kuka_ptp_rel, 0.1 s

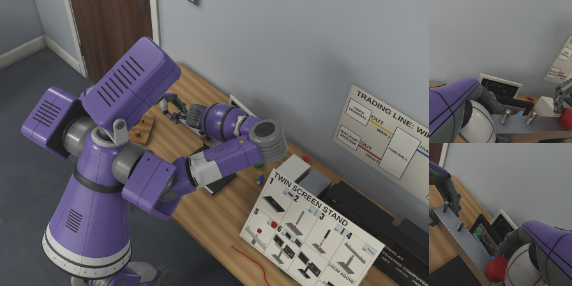R joints 138 45 -121 136 54 -67 95, 428 -103 1015, 0 -1 -100, 99 11 0, 36, tips 15 21 124, 24 73 125, 6 73 126, -10 40 66. L joints 46 45 -32 116 72 -46 45, 463 42 983, -16 -80 -58, -98 20 0, 28, tips 15 -25 124, 21 -68 125, 4 -68 125, -12 -63 121. Torso joints 458. Base. Camera -533 -695 2320, 55 32 -77, 54 -84 3

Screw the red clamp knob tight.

R: PTP_REL {A1 0.63, A2 2.16, A3 -1.40, A4 -1.72, A5 3.93, A6 7.20, A7 -13.20}
R: GRIP(18.0)
R: SET_thumb({thumb_x 0.6, thumb_y 4.7, thumb_z -2.4})
R: SET_middle({middle_x 0.0, middle_y 0.8, middle_z -1.2})
R: SET_ring({ring_x 0.0, ring_y 0.0, ring_z -1.1})
L: PTP_REL {A1 -0.09, A2 -0.04, A3 -0.05, A4 -0.07, A5 -0.03, A6 0.06, A7 -0.07}
L: GRIP(13.3)
